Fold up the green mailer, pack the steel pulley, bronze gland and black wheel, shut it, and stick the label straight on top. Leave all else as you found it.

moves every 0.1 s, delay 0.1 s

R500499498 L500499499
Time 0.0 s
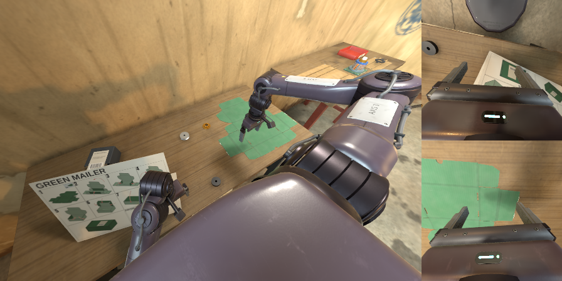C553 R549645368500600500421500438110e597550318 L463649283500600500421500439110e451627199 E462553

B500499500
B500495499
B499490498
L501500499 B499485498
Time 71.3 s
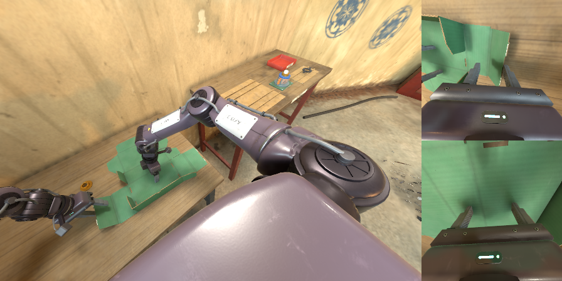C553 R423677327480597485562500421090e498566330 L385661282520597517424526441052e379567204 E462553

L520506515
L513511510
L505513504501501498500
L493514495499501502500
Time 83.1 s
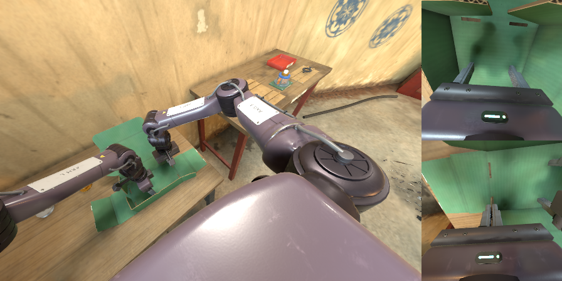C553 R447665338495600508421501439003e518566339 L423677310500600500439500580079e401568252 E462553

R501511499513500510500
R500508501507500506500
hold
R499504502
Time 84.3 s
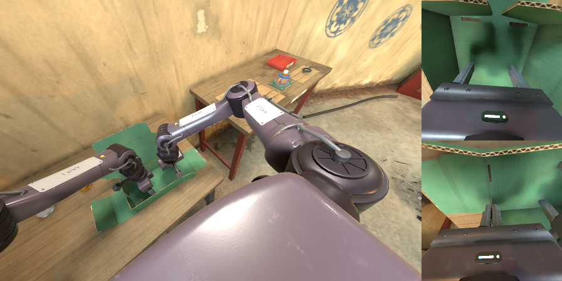C553 R448668336481595525421500439003e524569341 L423677310500600500439500580079e401568253 E462553

R501508500505500504500e502502500
R500507500505499504500
R500506501
hold
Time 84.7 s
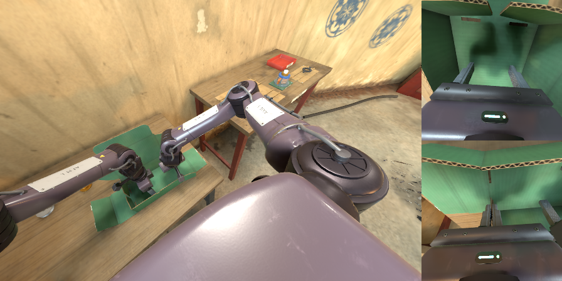C553 R449669336475591532421500439003e526569341 L423677310500600500439500580079e401568253 E462553

R500504502500500500500
hold
hold
L500501499
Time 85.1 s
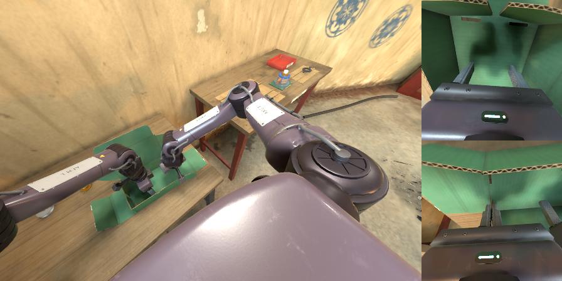C553 R449669336475591533421500439003e526569341 L423677310500600500439500580079e401568253 E462553

L500487500500500500460
L501464500500500500460
R501502499 L502446498500499500460
L502441495500498500500e488468491
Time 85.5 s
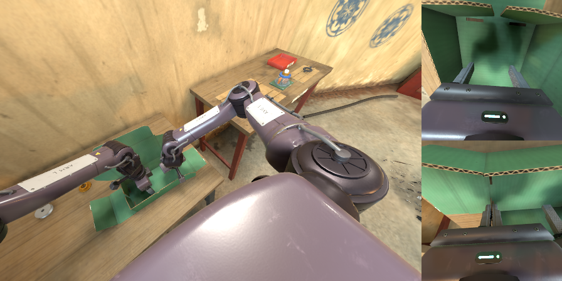C553 R449669335475591533421500439003e528569339 L424670309500600500439500580080e400563250 E462553

Re499502499 L497445492500494500460e488470489
Re499502499 L484465484501483500460e482483478
L470486475503471500460e476496468
L463496470503465500460
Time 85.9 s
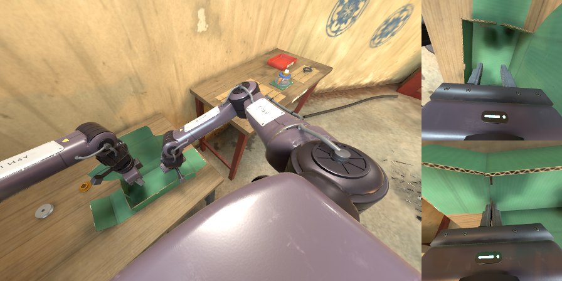C553 R449670335475591533421500439003e527569340 L421648306500600501430499571040e392552243 E462553

L463498470503465500500
L464499470503465501500
L464499471503465500500
L462504474505466497500
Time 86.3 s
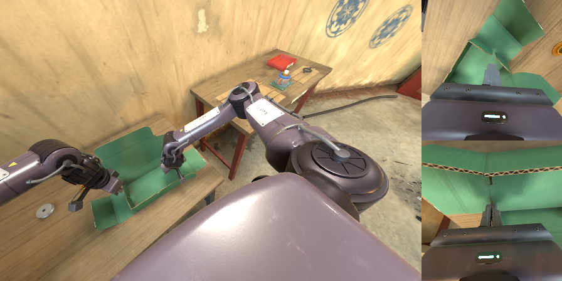C553 R450670335475591533421500439003e528569340 L405648293497600506403496525000e383554225 E462553

L458510476508467493500
L455516479511469490500e494509449
L453520482512470488500
L453520484513471487500
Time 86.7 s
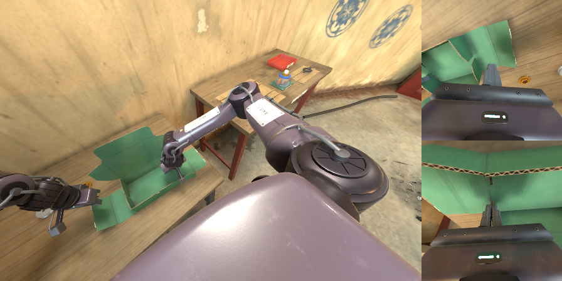C553 R450670335475591533421500439003e528569340 L386651283502599516404506474000e378557202 E462553

L457521485514473487500
L472527490512482488500
L489533496509492490500
L499536501508497491500
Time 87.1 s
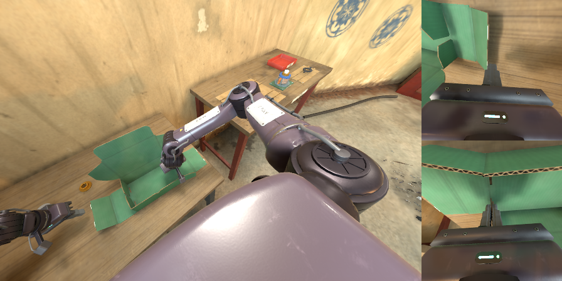C553 R450670335475591533421500439003e528569340 L369661277511592537423532444000e380562187 E462553

L504533503508499491500
L513519508508500489500e502514511
L521505514509500489500e501510509
L525498518506500493500
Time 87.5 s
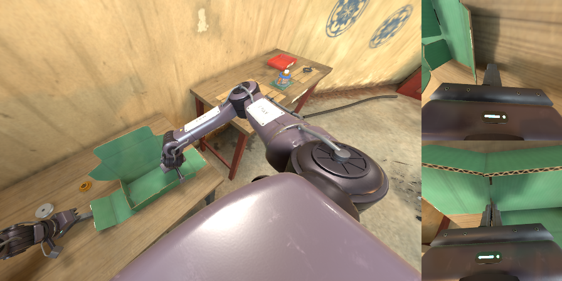C553 R450670335475591533421500439003e528569340 L370675278524584548431550447000e381570190 E462553

L524497517502500497500
L522493517500500500500
L521491514499500502520
L517486512498500503500
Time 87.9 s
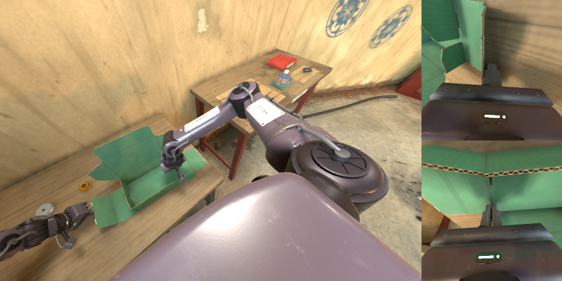C553 R450670335475591533421500439003e528569340 L380674286529580553435557450000e381572192 E462553

L515481510498501503540
L511477507499501502540
L508476505500500500540
L511478508501500498538
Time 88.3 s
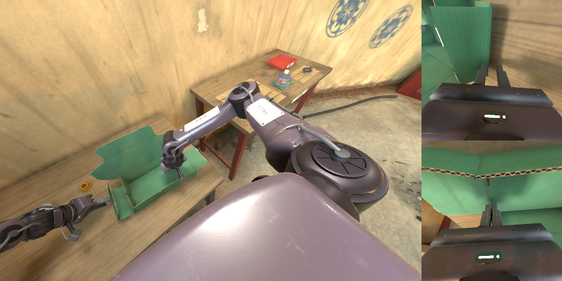C553 R450670336475591533420501440004e528569340 L385666290526582550432553448030e381569191 E462553

L517483512
L521490515e499499511
L522495516501500500500e499501514
L523498516
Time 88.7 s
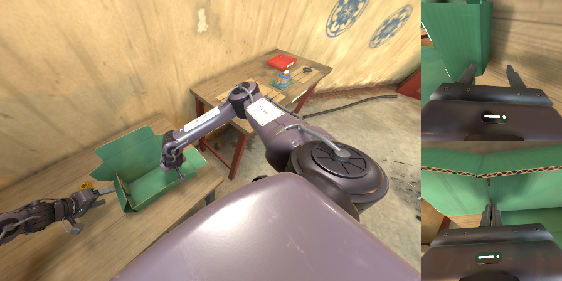C553 R450670336475591533420500439003e528569340 L391659294527582551433554449068e380567192 E462553

L523499516500500500490
L522501515499500502500
L520504514497500504484
L516507510494499510500
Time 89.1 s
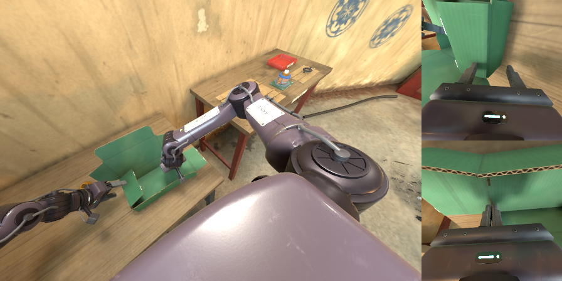C553 R450670335475591533420500439003e528569340 L400659301526582551433554449068e380569198 E462553

L509509506493498515478
L504510502493498518500e502499527
L500509499494498519500
L499508498495498519500
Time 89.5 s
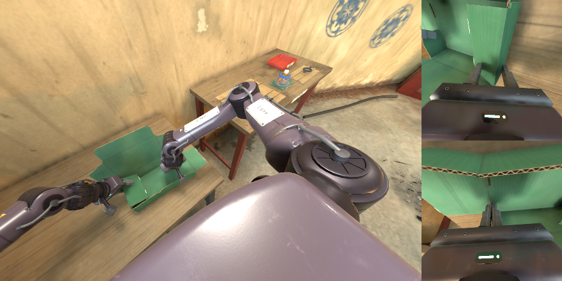C553 R449670335475591533421500439003e527569340 L404662305509590543425535443046e381570208 E462553

L499509497496498519492
L498509497497499519500
L497509497499499518490
L496509496501499513500
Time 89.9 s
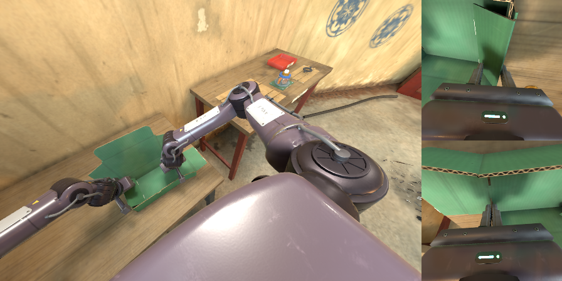C553 R449670335475591533421500439003e528569340 L404666304481591538421509440039e383571217 E462553

L497508496502500506490
L496510495501500502500
L497510496500500499490
L497511496499500499490e500500501
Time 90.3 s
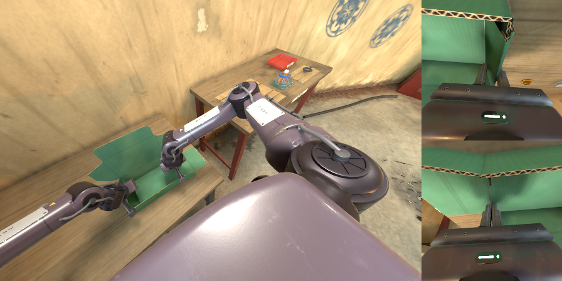C553 R449670335475591533421500439003e527569340 L402668303469586540421500439021e384573218 E462553

L499511497499501499494
hold
hold
L501509499
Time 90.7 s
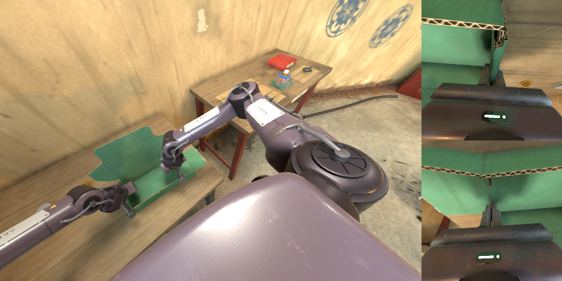C553 R449670336475591533421500439003e527569340 L401670303469586540421500439010e383573218 E462553

L501510499
L502511499
L502511498
L502510498
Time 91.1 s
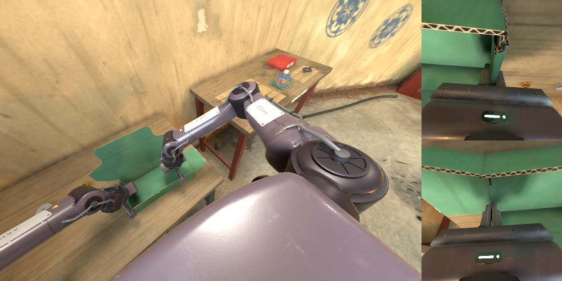C553 R449670335475591533421500439003e527569340 L400672303469586540421500439010e384574219 E462553

L502511498
L502512498
L502513499
L502514499
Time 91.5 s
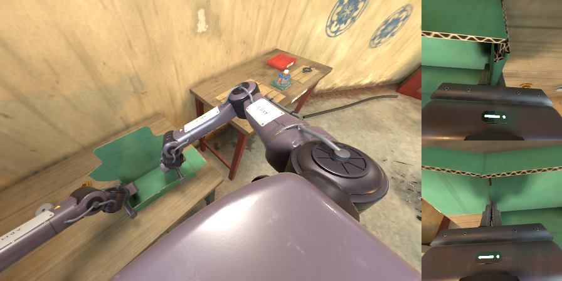C553 R449670336475591533421500439003e527569340 L400673303469586540421500439009e384574219 E462553

L502515499500501499500
L502515499
hold
hold
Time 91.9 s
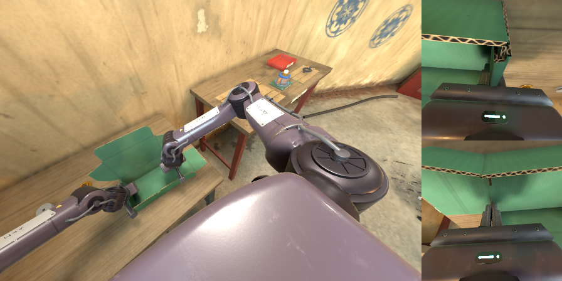C553 R449670336475591533421500439003e527569341 L400674303469587539421500439010e384575220 E462553

hold
L501513499
hold
hold
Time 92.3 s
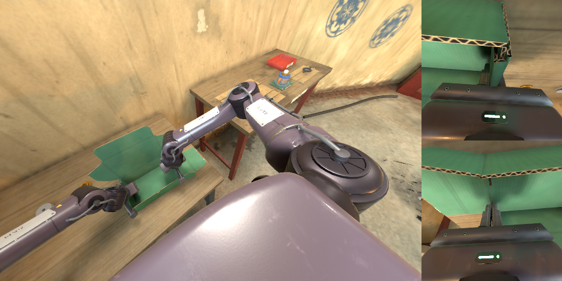C553 R449670336475591533421500439003e526569341 L400674303469587539421500438010e384575220 E462553

R500500500500500500527
hold
hold
R500496500498498498537
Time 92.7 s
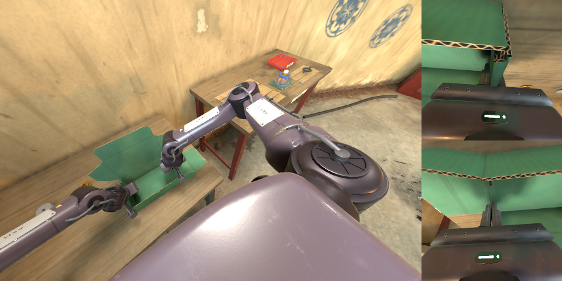C553 R449670336475591533421500439007e526569341 L400674303469587539421500438010e384575220 E462553

R502476498492491491500e496481503
R506457495487484484540e495469505
R513460489490476484538e498471504
R521475485494469487500
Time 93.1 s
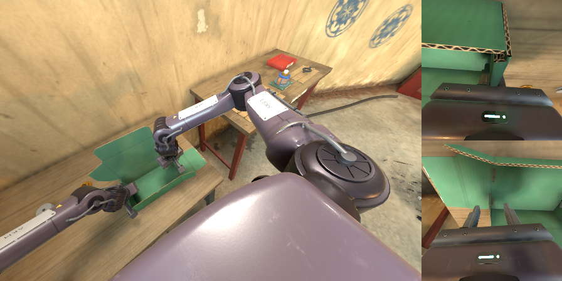C553 R451658334485597518433503426061e526562342 L400674303469587539421500439010e384575220 E462553

R526486483497465490500
R527492482499464492500
R528496481500464493500
R529500479500464494500e511489503
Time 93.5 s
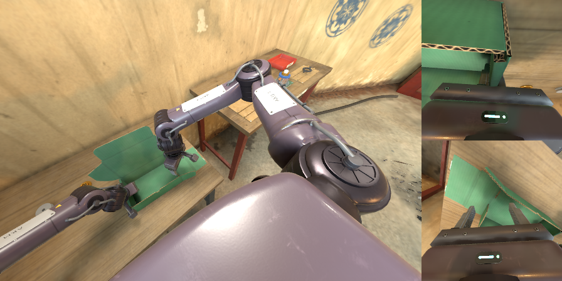C553 R462652326493599509481507402078e530555343 L400674303470587539421500439010e384575220 E462553

R534507475500464495500
R538513471501464496500
R541518469501465497500
R540523472501467497500
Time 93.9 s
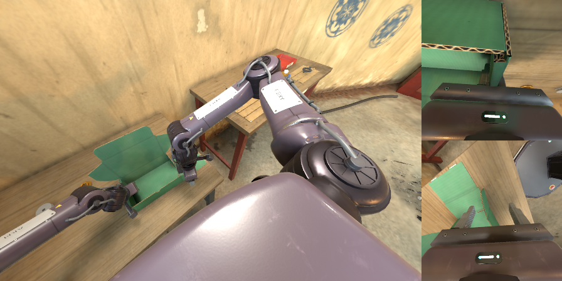C553 R478656314495600507536508407078e536553344 L400674303470587539421500439010e384575220 E462553

R525537488500477498500e506514500
R508546507500489499500
R495534523
R488517530
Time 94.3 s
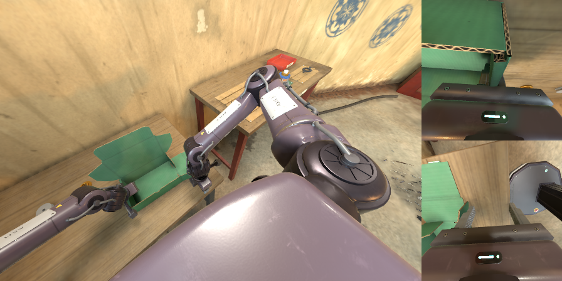C553 R487673312496600506561507421078e539560344 L400674303470587539421500439010e384575220 E462553

R480505529
R474500524
R469499515500500500500e476500498
R467499506e472500497
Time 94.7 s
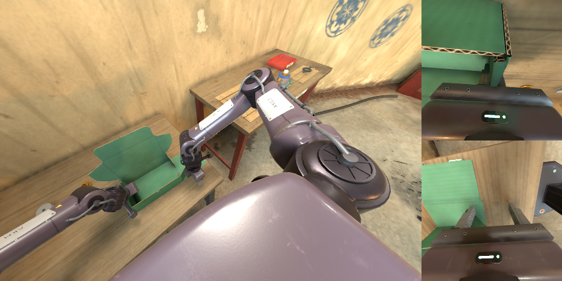C553 R477675323496600506561507421078e535561343 L400674303469587539421500439010e384575220 E462553

R467499496e471503495
R470498489e472503494
R474495484
R477493481
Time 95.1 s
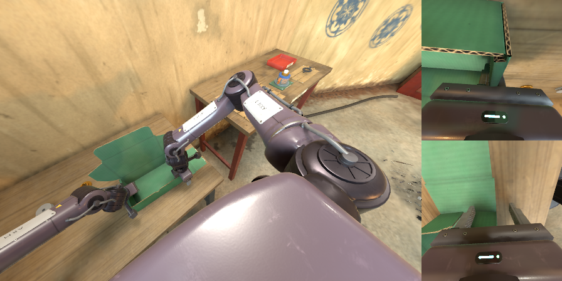C553 R464674321496600506561507421078e523562341 L400674303470587539421500439010e384575220 E462553

R482494477
R487496474
R494498472
R499500473
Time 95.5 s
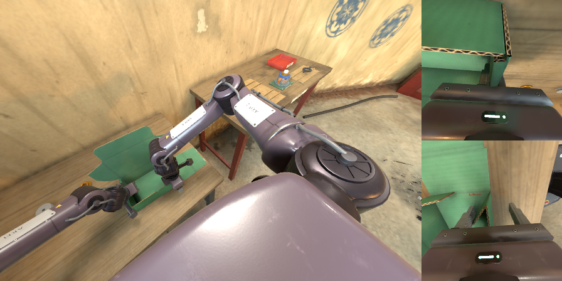C553 R457672311496600506561507421078e515563338 L400674303470587539421500439010e384575220 E462553

R501500484
R500500495
hold
hold
hold
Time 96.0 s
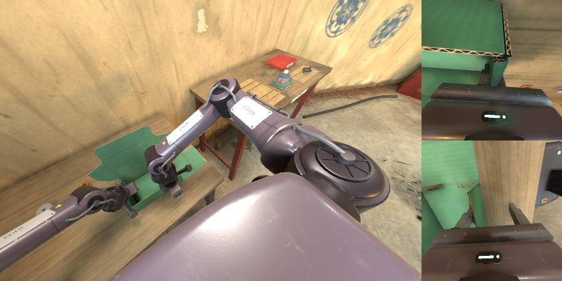C553 R457672305496600506561507421078e512565337 L400674303470587539421500439010e384575220 E462553

R501500503
R501496514
R501491526 L501512499501501500503
R504486527e515485508
R506484522e514484507
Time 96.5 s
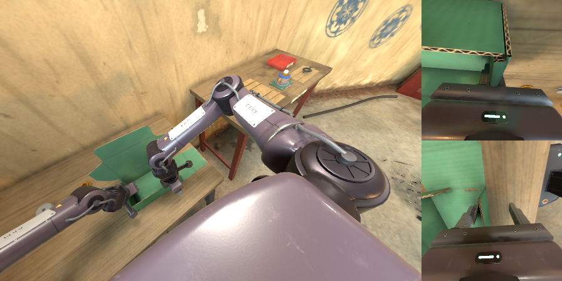C553 R457670311496600506561507421078e515563339 L400674303470587539421500439010e384575220 E462553

R496487523e505488503
R485492525
R486496516
R495499505 L500511499
